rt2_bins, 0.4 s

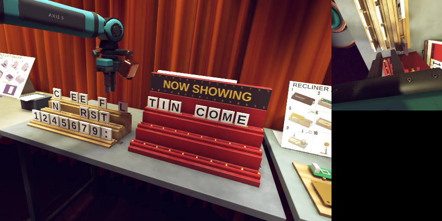R 462 -266 216, 0 -1 -100, 98 -21 0, 20. Camera -261 -570 400, 94 9 -32, 12 -99 9

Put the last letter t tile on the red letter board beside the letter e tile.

0 129 140 69 128 128 128 209
